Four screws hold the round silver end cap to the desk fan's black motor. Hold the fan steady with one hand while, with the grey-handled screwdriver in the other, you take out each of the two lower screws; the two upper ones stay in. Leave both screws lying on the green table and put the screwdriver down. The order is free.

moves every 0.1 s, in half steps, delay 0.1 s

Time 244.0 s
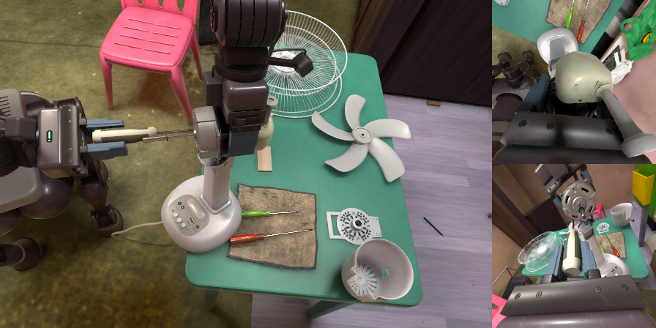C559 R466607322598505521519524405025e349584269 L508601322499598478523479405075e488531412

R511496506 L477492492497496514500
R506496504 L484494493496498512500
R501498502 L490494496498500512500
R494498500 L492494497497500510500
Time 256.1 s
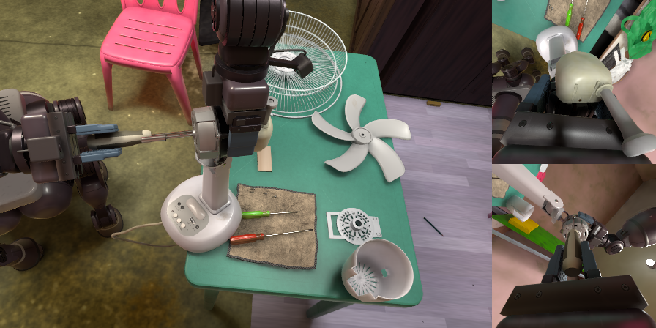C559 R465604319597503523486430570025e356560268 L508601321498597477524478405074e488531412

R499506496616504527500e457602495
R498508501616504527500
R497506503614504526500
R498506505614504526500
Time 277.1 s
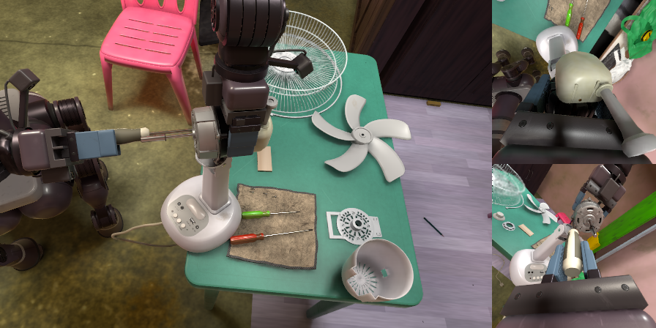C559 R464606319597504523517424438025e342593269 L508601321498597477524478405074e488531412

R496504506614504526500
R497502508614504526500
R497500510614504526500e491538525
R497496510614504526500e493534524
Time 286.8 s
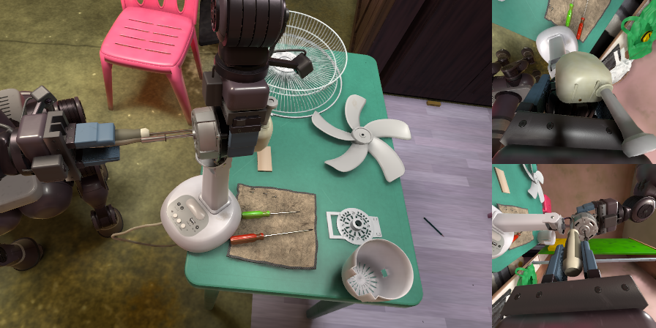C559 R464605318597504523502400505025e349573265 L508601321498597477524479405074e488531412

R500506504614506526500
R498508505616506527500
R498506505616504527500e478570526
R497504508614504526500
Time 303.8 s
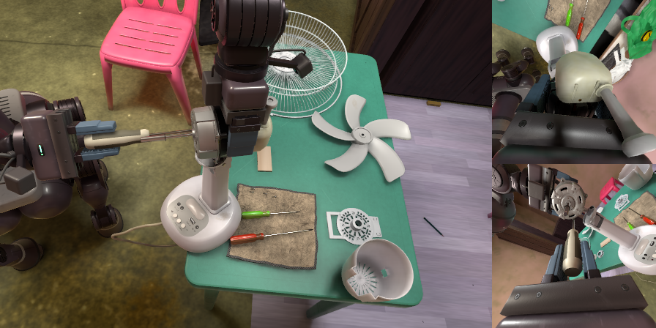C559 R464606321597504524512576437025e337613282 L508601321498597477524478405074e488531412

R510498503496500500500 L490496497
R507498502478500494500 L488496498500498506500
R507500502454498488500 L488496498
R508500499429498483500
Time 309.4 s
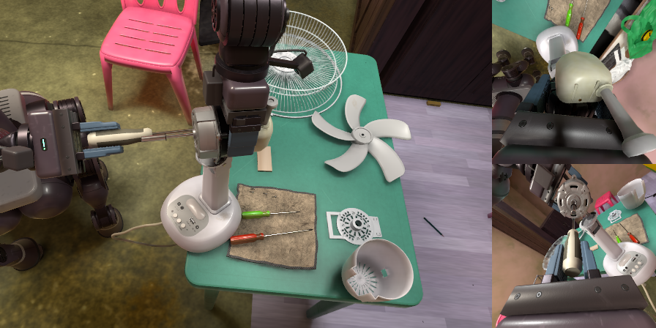C559 R464607321597504523519547414025e339610279 L508601321498597477523478405074e488531412

R509496494383496471500
R509494494379496471500
R509492496379496471500e522442474
R509492496379496471500e526432474 L488496498
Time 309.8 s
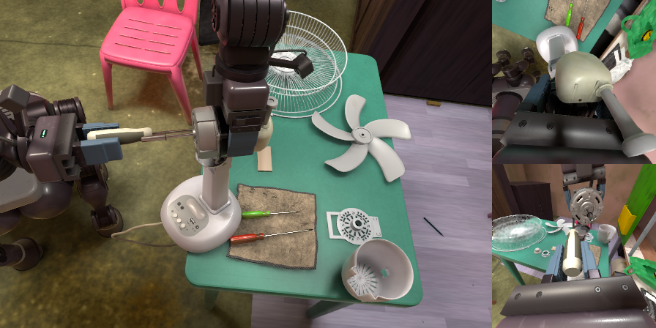C559 R465607320597505523523465409025e341601274 L508601321498597477523478405074e488531412

R509490496378494469500e528430478
R507490497378494469500e531422481
R508488499378496469500e537410485
R508488499380496468500e541404495
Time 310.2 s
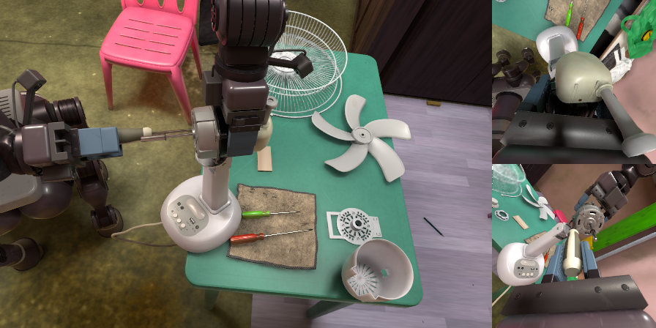C559 R465606319597504523511405470025e345586268 L508601321498597477523478405074e488531412

R509488501380496470500e546398503
R507488502380496470500e548396513
R508490503378496469500e551398525
R509492505378494469500e553402537
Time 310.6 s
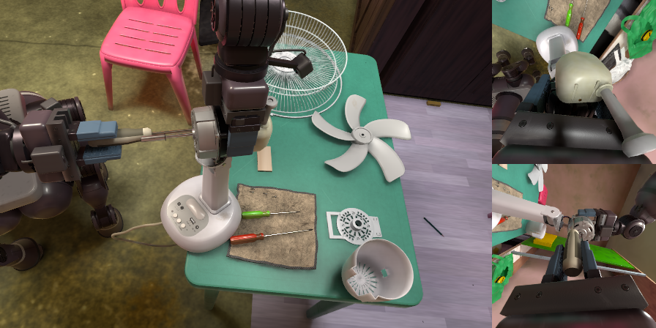C559 R465605319597504523491415552025e354565267 L508601321498597477523478405074e488531412

R507492508380496470500e553410546
R508494510393496474500e549426552
R506496509411496477500e533452541
R499498503447498485500e510484513 L492496497
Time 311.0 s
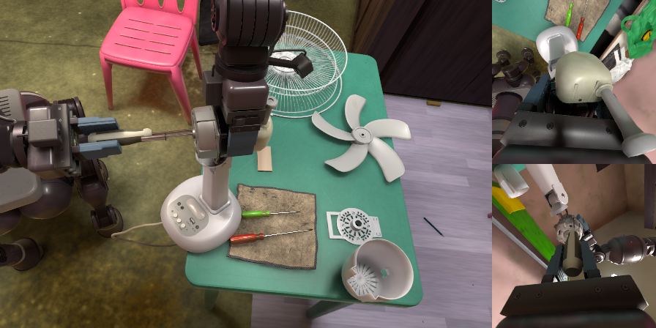C559 R465604320597504523478480596025e363546275 L508601322498597477523478405074e488531412

R490500497487498494500e490510487 L495496498500498506500
R491498493542500509500
R496498489588502521500 L497496499
R498498490611504525500e450584455
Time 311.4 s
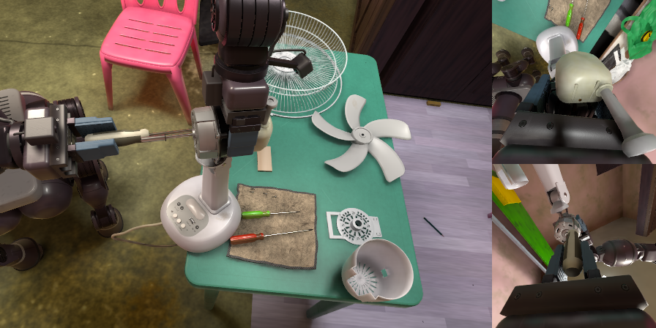C559 R463604320597503523478475594025e362547273 L508601321498597477524478405074e488531412

R498502490614504526500e452592465
R499504496614504526500e454596477 L496496500500500504500
R499504496614504526500
R499504498615506525500
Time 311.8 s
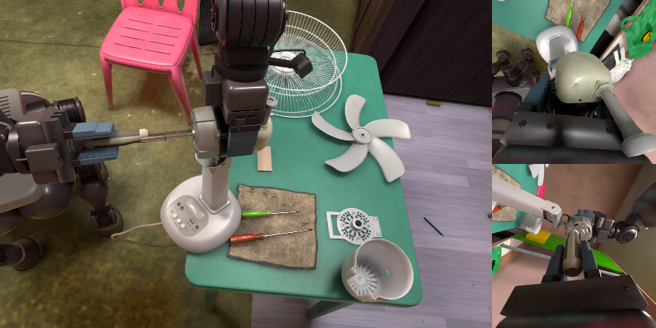C559 R464605319597503523492411545025e352566266 L508601321498597477524478405074e488531412

R497506499616506527500e462600507
R499506503614504528500
R499504503614504526500
R498504505614504526500e474578527
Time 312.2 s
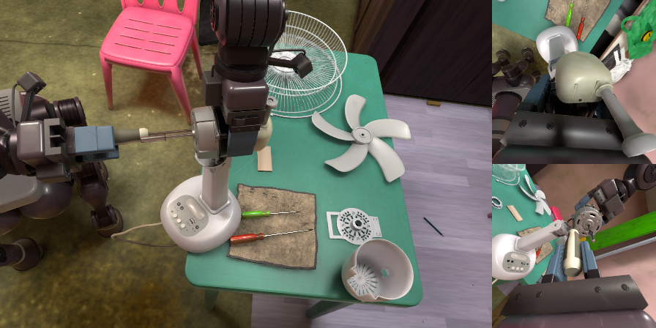C559 R464606318597504523512407465025e344586267 L508601321498597477524478405074e488531412

R496504506614504526500
R498502507614504526500
R498504507614506526500e486552529
R498502507614506526500
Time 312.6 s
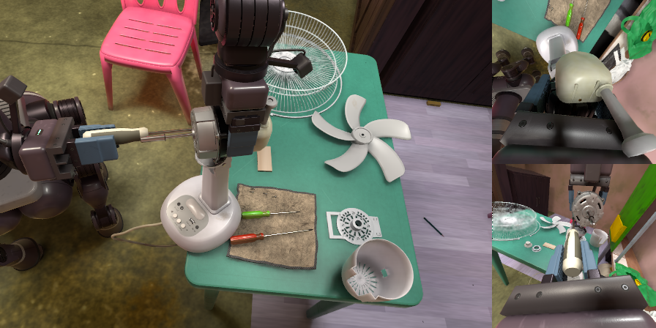C559 R464606319597504523523467409025e340601272 L508601321498597477524478405074e488531412

R497500508614504526500
R496498506614504526500
R498498505608504524500
R500498504585504518500
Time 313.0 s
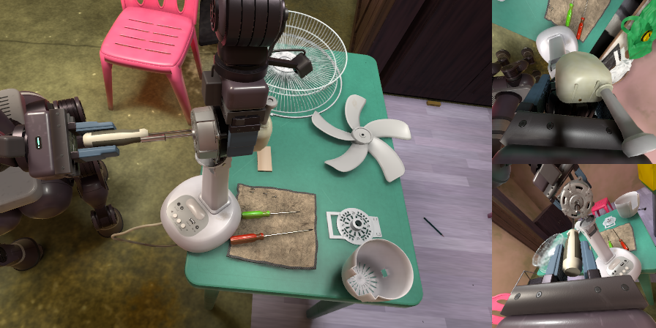C559 R463606321597504523518549415025e337610279 L508601321498597477524478405074e488531412

R499498503554502511500e497514514
R498498501526500505500
hold
hold
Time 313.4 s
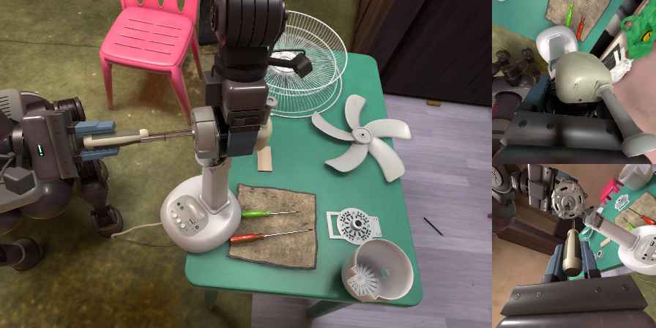C559 R463606321597503524513576437025e336614282 L508601321498597477524478405074e488531412

hold
R503498501
R508498503500500500500
R510498504 L493496498500500506500
R510498503496500500500
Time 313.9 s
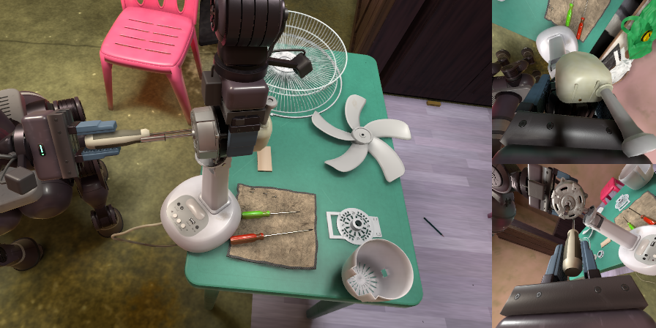C559 R464606321597503524513576437025e337613283 L508601321498597477524478405074e488531412

R507500502479500495500 L488496498500498506500
R506500500455498490500
R508502499429498483500
R507500497408498479500
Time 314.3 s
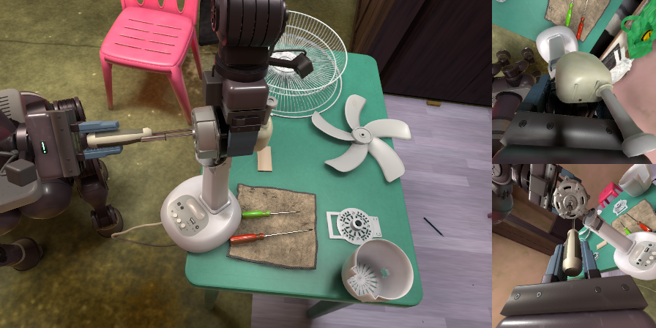C559 R464606321597504524516566426025e338612281 L508601322498597477523478405074e488531412

R509500496393496474500
R509498494383496471500
R509496494379496471500
R509494496379496471500e522448474
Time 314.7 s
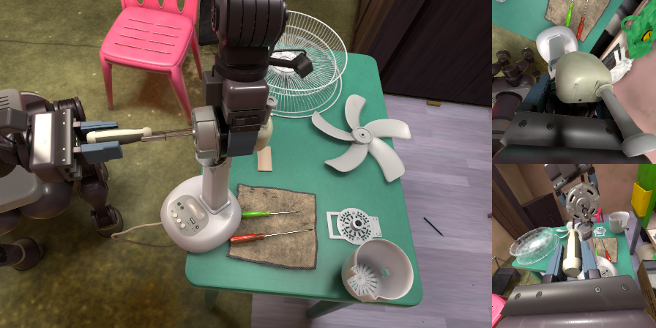C559 R465607320597504524524497403025e339605276 L508601321498597477524478405074e488531412

R509492494378496469500e524440473
R509492494378496469500
R507488497378496469500
R508488499380496468500
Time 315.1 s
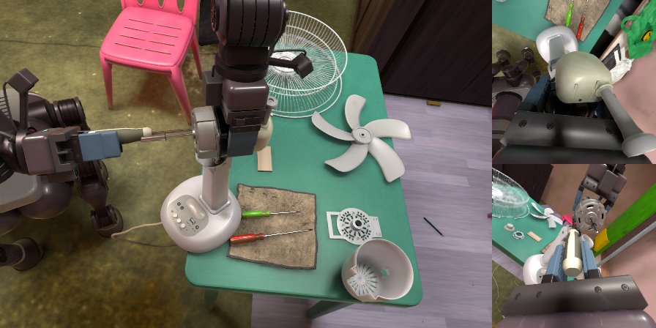C559 R465606319597505524518421442025e343593270 L508601321498597477524478405074e488531412

R508488499380496468500e539412489
R506488500380496468500e543400496
R507488502380496468500e548394507
R506490504380496468500e550400519
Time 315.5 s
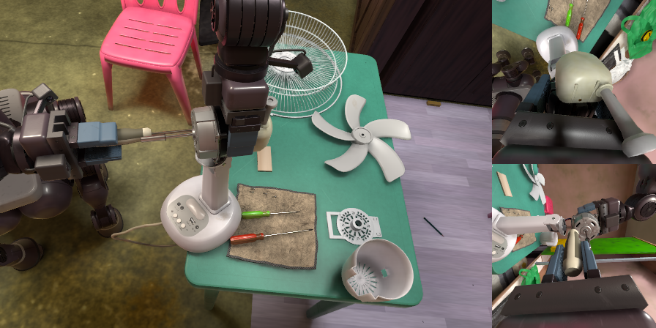C559 R465605319597505523499403523025e350573266 L508601321498597477524478405074e488531412

R507492506380496468500e553402531
R507492508380494468500e552410539 L490496497
R507494508392494472500e547424544
R506496509411496477500e540440542
